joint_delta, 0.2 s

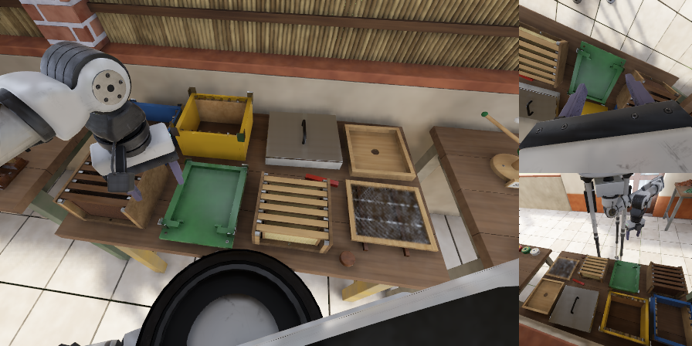R joints -95 109 69 136 61 90 123, 520 108 334, 0 1 -100, -22 98 1, 70. Torso joints 667. Base. Head -15 54. Camera 240 -19 709, 56 -15 -81, -26 -97 0

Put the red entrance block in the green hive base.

R603488541507540477353460 B500500500
